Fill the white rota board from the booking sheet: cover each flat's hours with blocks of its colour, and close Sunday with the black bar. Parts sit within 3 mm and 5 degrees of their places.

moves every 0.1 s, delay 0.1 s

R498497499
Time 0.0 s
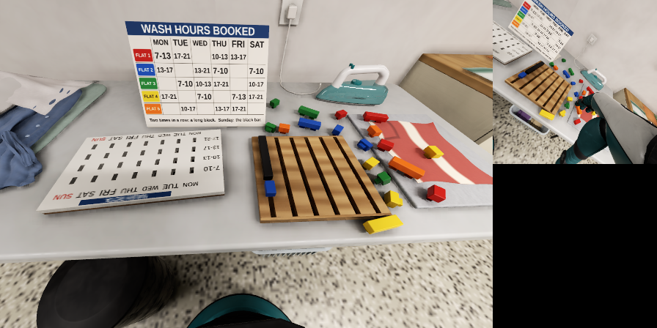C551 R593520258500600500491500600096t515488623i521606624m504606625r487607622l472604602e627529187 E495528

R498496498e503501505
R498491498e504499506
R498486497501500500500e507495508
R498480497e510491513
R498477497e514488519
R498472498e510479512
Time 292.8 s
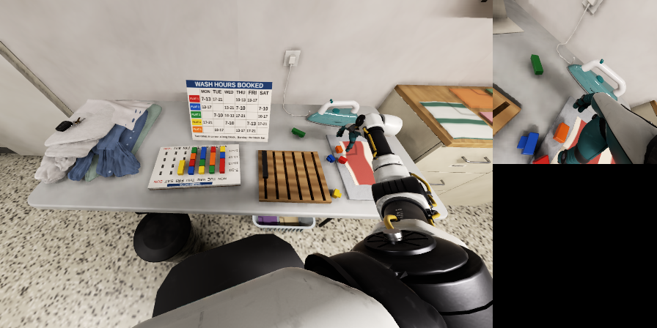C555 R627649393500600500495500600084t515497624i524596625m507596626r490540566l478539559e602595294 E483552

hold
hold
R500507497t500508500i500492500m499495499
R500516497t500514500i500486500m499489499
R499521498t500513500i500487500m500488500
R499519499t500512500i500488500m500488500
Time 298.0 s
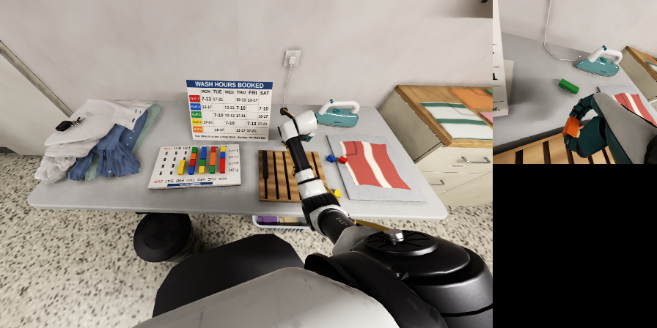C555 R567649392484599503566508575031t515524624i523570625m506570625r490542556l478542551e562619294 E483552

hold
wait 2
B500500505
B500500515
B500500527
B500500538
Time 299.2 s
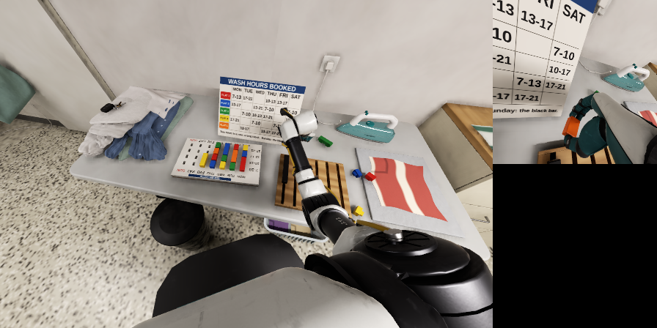C555 R567649392484599503566508575031t515524624i523570625m506570625r490542556l478542551e561619295 E483552

B500500579
B500500581
B500500580
B500500577
B500500573
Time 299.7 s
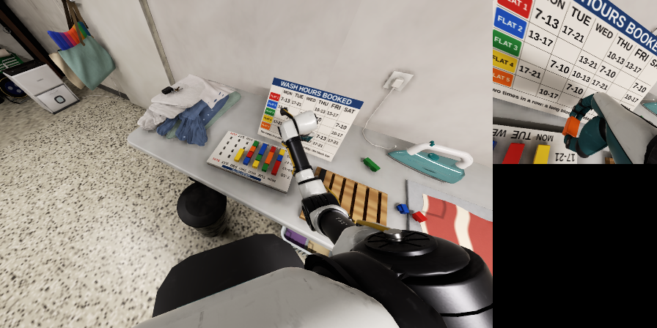C555 R567649392485599503566508575031t515524624i523570625m506570625r490542556l478542551e562619294 E483552

B500500568
B500500561
B500500554
B500500543
B500500533
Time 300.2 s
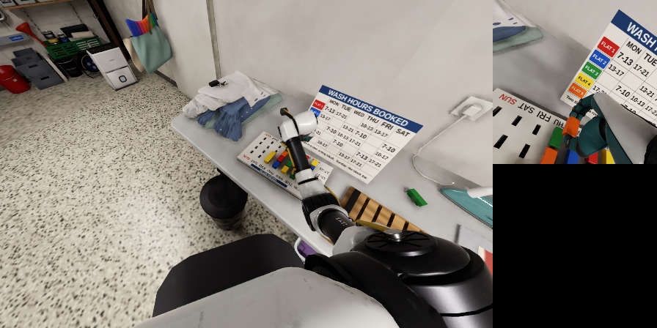C555 R567649392485599503566508575031t515524624i523570625m506570625r490542556l478542551e562619294 E483552

B500500522
B500500511
hold
hold
B500500500
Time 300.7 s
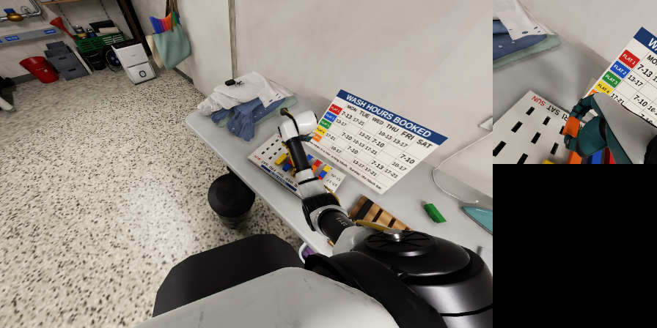C555 R567649392485599503566508575031t515524624i523570625m506570625r490542556l478542551e563619294 E483552

R500500499
R500502500501501500500
R501504500
R501504500501501500500
R501504499
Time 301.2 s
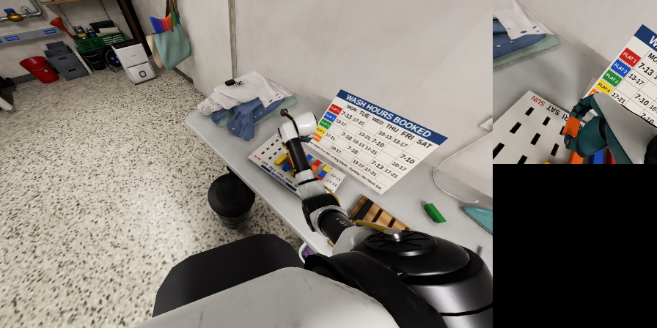C555 R568651392484599503567508574031t515524624i523570625m506570625r490542556l478542551e562619293 E483552

R500504499
R499504499
R499504499
R499504499
R499504499
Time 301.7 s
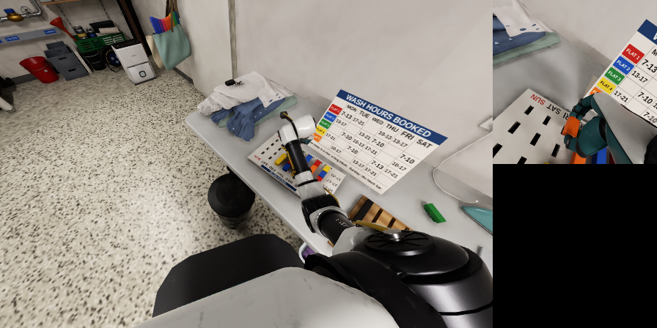C555 R568654393484599504567508574031t515524624i523570625m506570625r490542556l478542551e562620293 E483552

R499504499
R499505498
R499505498
R500503499
R501502500
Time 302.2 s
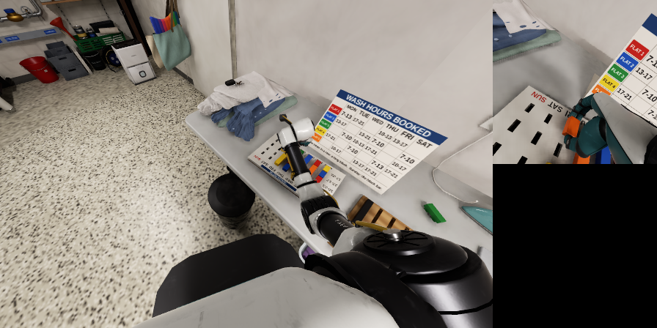C555 R568657392484599504567508574031t515524624i523570625m506570625r490542556l478542551e562620292 E483552

R502500499500500498500
R503499499500501495500
R500499499499501491500
R497500500498501488500
R496501500498500489500i500493498m499493498r500501499
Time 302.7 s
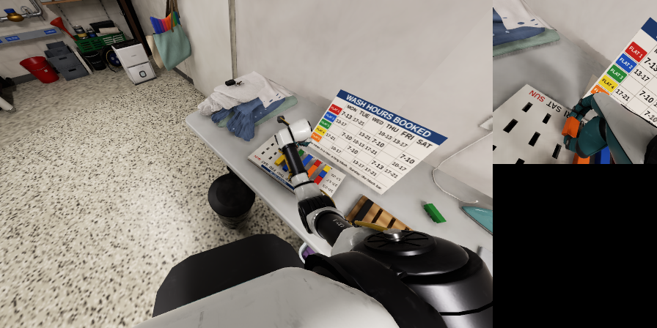C555 R568658393492600503568503573031t515523624i523569625m507569625r490542556l478542551e560621293 E483552

R497503500498500493500
R498504499
R498504499
R499503499
hold
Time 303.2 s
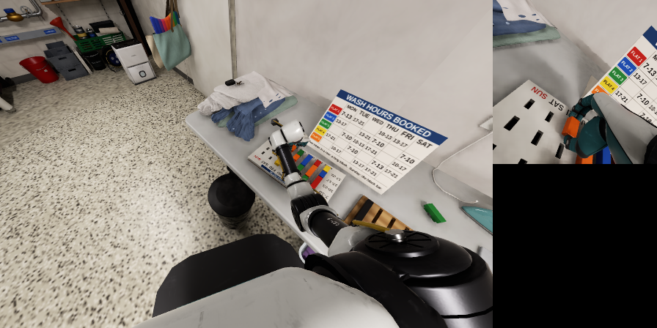C555 R567660393500600501568499573031t515523624i524569625m506569625r490543556l478542551e555620294 E483552

hold
Rt501512498i499495499m500495499
R500498499t500503500i500499500m500499500
Rt500498500i500502500m500502500
R499495498t500497500i500504500m500504500
R500486498t500496500i500505500m500505500
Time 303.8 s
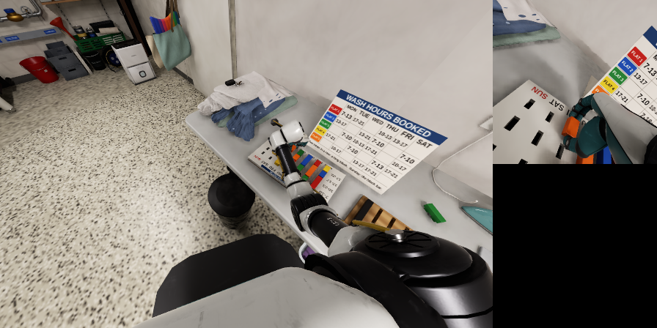C555 R567660393500600501568499573033t516522624i524570625m506570625r490543556l478542551e554620294 E483552

R502474498500499500500i500503500
R513462497500497500500i500502500m500503500r500498504l500499502
R525456494500494500500i500501500r500499504l501498505
R540462490500490500500i500502500r500498507l500499504
R547473488499488500500
